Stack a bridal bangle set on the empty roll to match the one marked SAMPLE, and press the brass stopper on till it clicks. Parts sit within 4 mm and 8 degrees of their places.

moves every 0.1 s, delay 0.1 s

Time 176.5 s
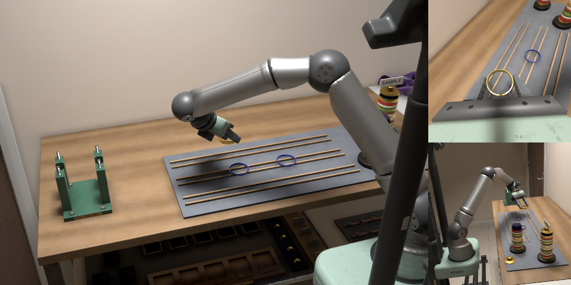C532 R511686553549571551572500431059e565612504

R553485499499507500500
R552485499499507500500
R552485499500507499500
R552485499500507499500
R552484500500507500500
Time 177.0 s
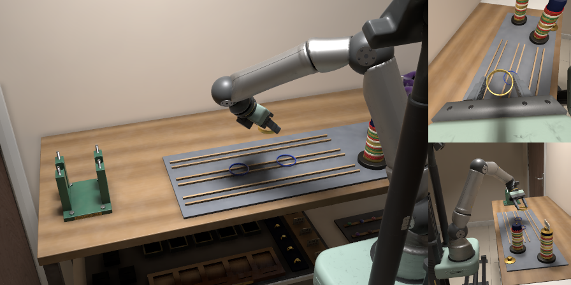C532 R540677552555571545563500422059e584599495

R552484500500507500500
R551485499500507500500
R551485499500507500500
R552485499499507499500
R552485500500507499500
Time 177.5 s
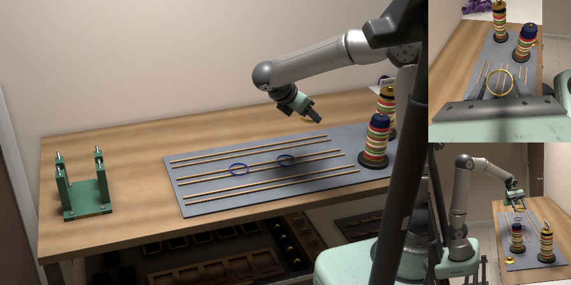C532 R569669552560571537552501415059e601591481

R551486500500507500500
R552489499500506500500
R552493499500505500500
R552498499500505499500
R550502499500505499500
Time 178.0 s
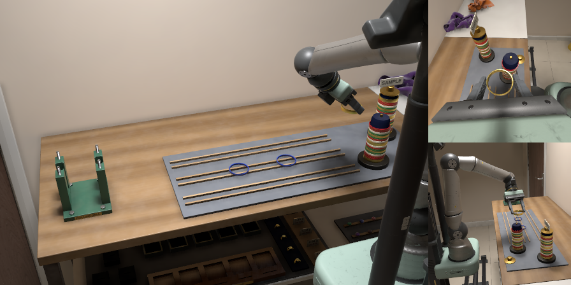C532 R598663552564571529541500409059e611589466

R540504500500503500500
R528504500500502500500
R514502500
R504500500
hold
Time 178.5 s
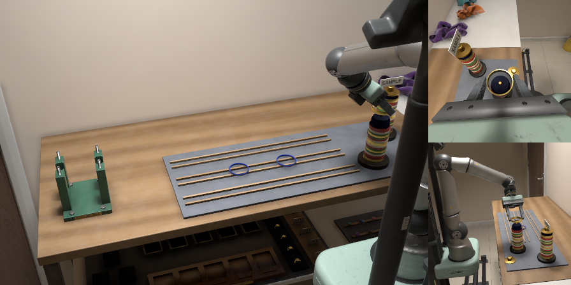C532 R617664551566571525536500407059e614589460

hold
R500508501
R500516501
R500520501
R500519500
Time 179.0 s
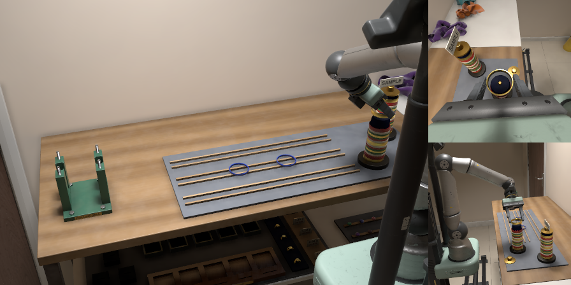C532 R617668552566571525536500407059e613589462

R500515500
R500509500
R500506500
R500506500500500500513
hold
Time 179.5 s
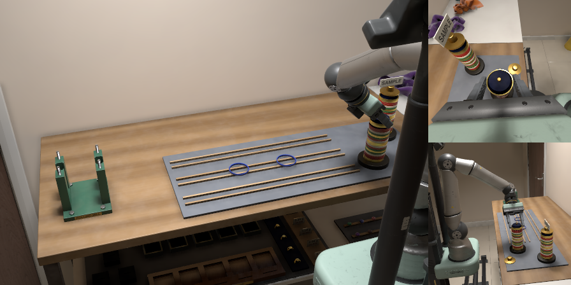C532 R617675552566571526536500407059e612589465

hold
R499500500
hold
R500500500
hold
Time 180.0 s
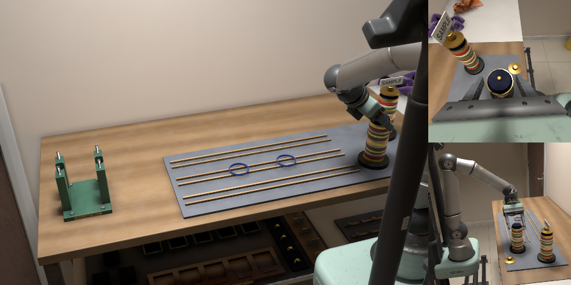C532 R617676552566571526536500407072e612589466

hold
R499489500
R499477499500500501500
R503471497499501505500
R509471496497502509472
R515482495495503512500
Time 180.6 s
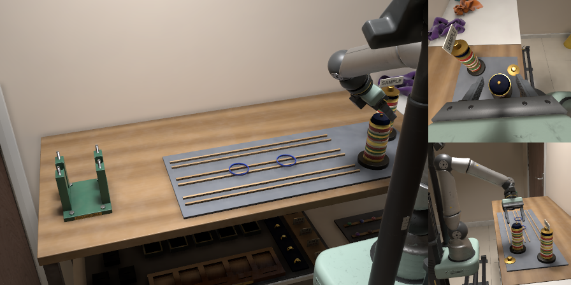C532 R618666551562574524535501406072e614589461

R519495495494503514500
R520501495494503515500
R519501494495503516500
R520504494495503516500
R520507495495503516500
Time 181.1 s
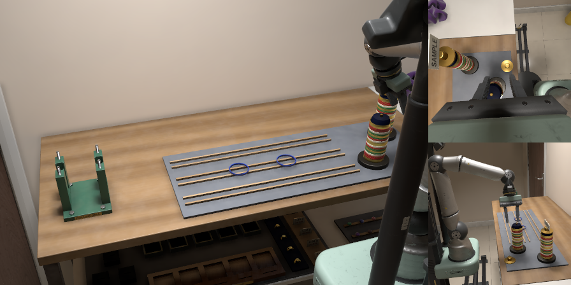C532 R628663548540591512530500405044e617589453

R519515495496504516500
R519525495496504516500
R517536495496503514500
R514543496497502512500
R511546496498502510500
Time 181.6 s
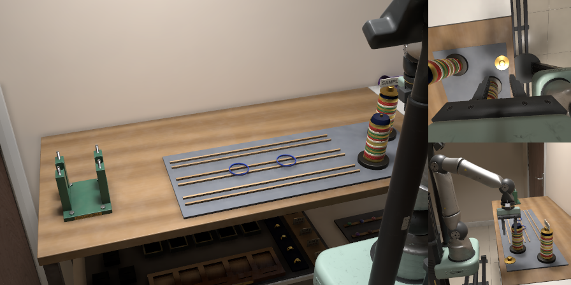C532 R638677545512599503524500403044e618589458

R510544497498502508500
R507535498499501505500
R505524499499500503500
R503512499500500502500
R501503500
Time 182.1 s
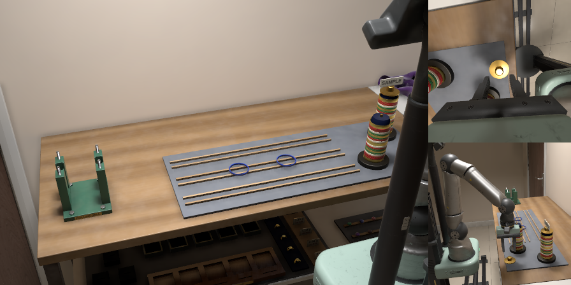C532 R643696544500600500522500402044e618589471

hold
hold
R500508500
R500517500
R499523501
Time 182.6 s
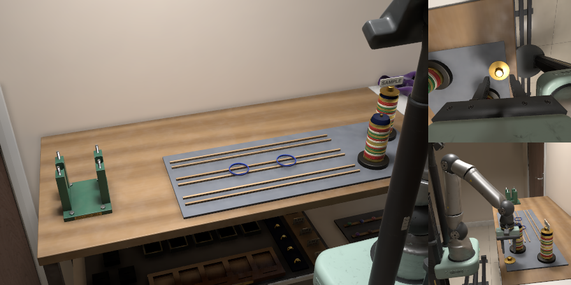C532 R643699544500600500522500402044e618589472

R499523501
R500518500
R500511500
R500505500
hold
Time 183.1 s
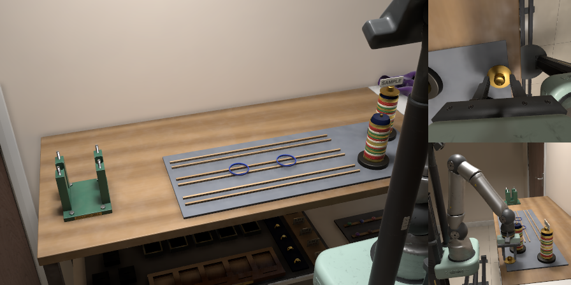C532 R643708544500600500522500402044e617590480

hold
R500500500500500500460
R500500500500500500460
R500500500500500500477
hold
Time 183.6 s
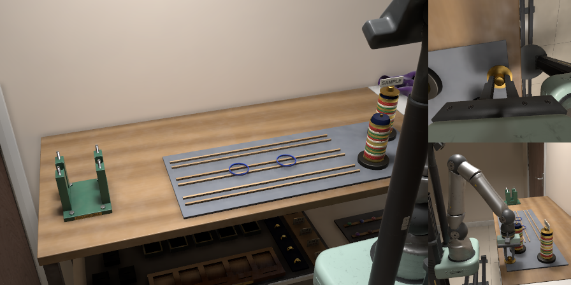C532 R643708544500600500522500402023e617590481

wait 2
R500487500
R499471500
R496457501
R493449502
R491446503
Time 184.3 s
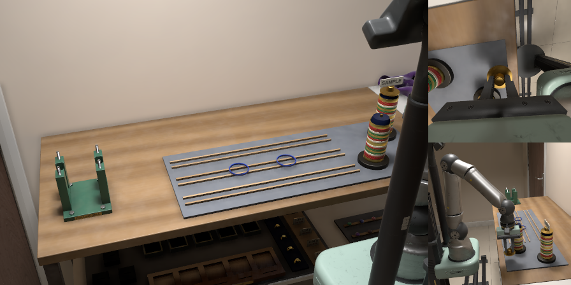C532 R641694544500600501522501402023e617589472

R488447503
R482449504
R475454506
R464470509
R456487512
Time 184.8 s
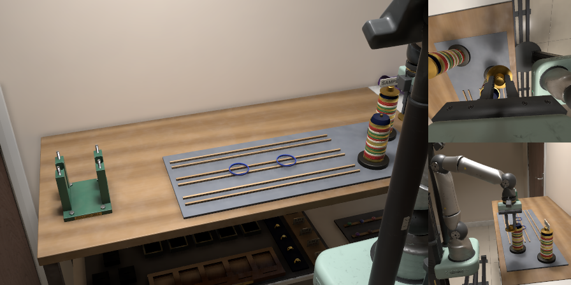C532 R631667547500600501522501402023e618589459

R461498510
R472503507
R485503504
hold
hold
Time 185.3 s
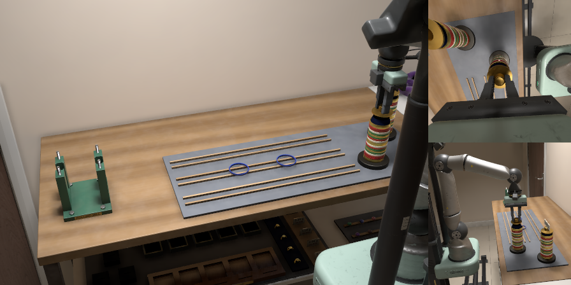C532 R615666551500600500522500402023e617589462

hold
R500502500
R501504500
R501506500
R500506500
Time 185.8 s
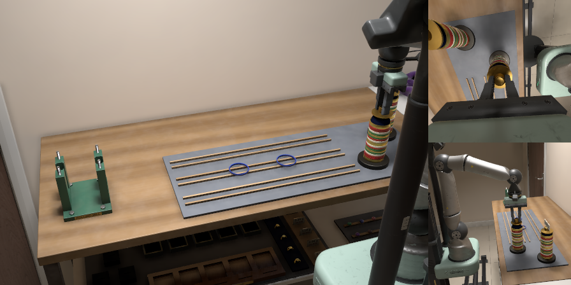C532 R616667551500600500522500402023e617589462

hold
hold
R498498500
R494494499
R487494497
R482497495
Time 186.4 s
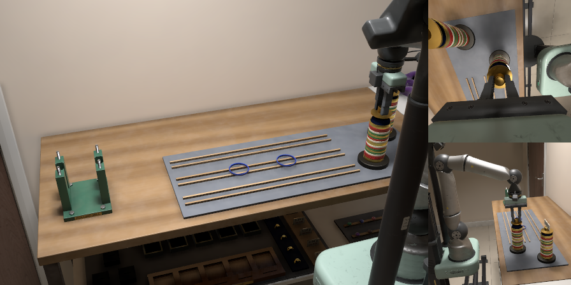C532 R614667551500600500522500402023e617589462

R481499496
R485500497
R492500498
hold
hold
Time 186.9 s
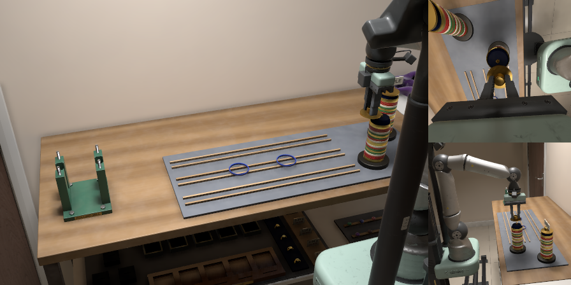C532 R606666549500600500522500402023e617589460

hold
R509500502
R518500504
R521499505
R518499505
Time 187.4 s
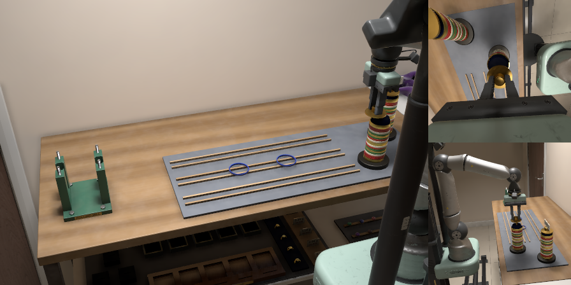C532 R612666550500600500522500402023e617589461

R510500503
hold
hold
R500502500
R500504500
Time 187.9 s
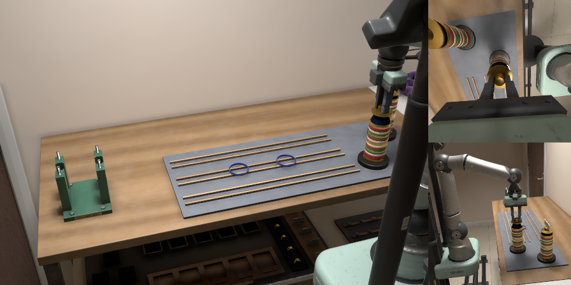C532 R615666551500600500522500402023e617589462

R500505500
R500506500
hold
hold
hold
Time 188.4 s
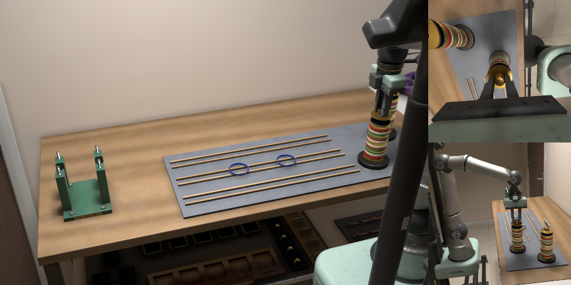C532 R615669551500600500522500402023e617589463

R500503500
R500506500
R500507500
R500509500
R500511500
R500513499
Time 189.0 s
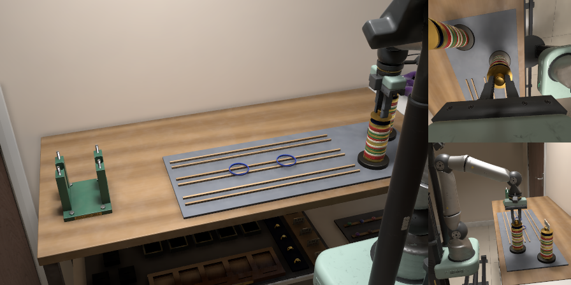C532 R615670551500600501522501402023e617589463

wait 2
R500509500
R500505500
R500501499
R500498499
R500497499
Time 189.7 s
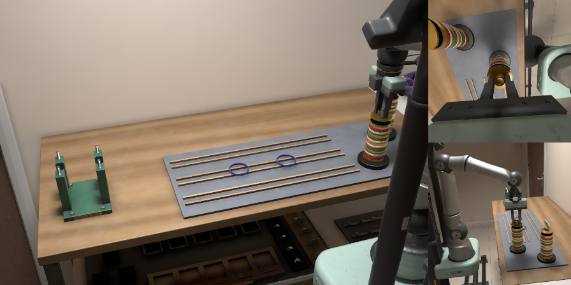C532 R615670551500600500522500402023e617589463

hold
R500497500
hold
hold
R500498500
R500499500500500500537
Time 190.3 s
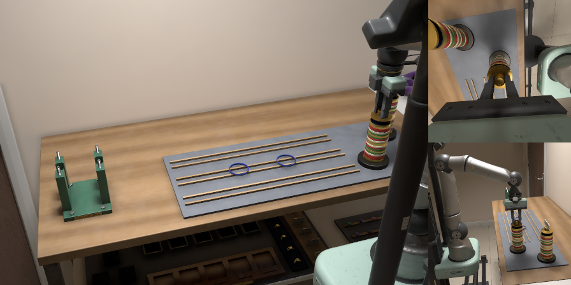C532 R615670551500600500522500402023e617589463

hold
R500500499
hold
R500499500
R500490500
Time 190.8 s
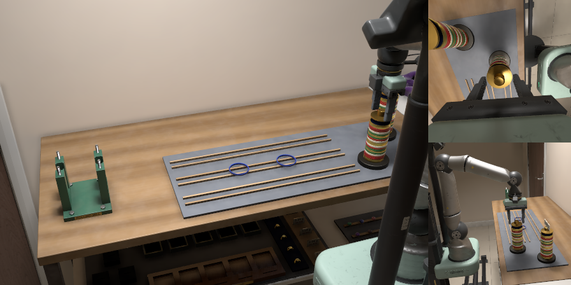C532 R615670551500600500522500402060e617589463

R500479500
R497470499
R494464499
R489461498
R485462497
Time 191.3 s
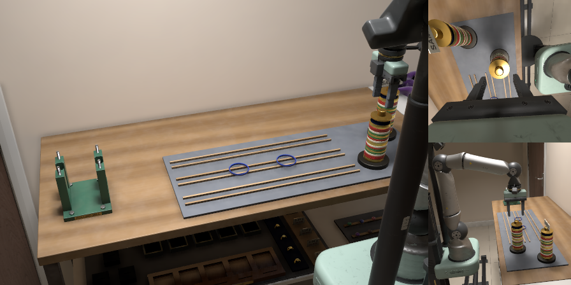C532 R614657550500600501522501402060e617589460

R486470497
R490479498
R495489499
hold
hold
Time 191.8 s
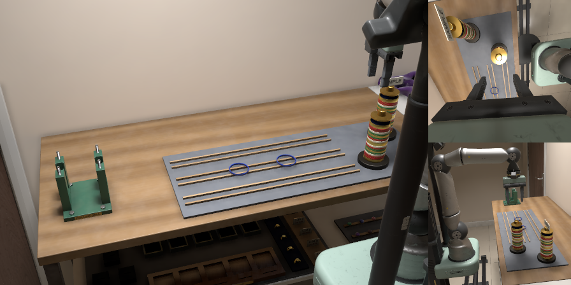C532 R608642549500600500522500402060e618589459

hold
hold
hold
hold
hold
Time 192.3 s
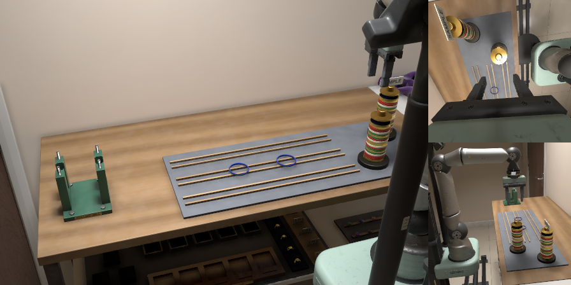C532 R608642549500600500522500402060e618589459

hold
hold
hold
hold
hold
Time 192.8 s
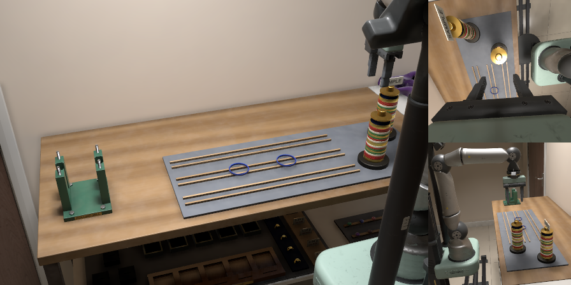C532 R608642549500600500522500402060e618589459

done
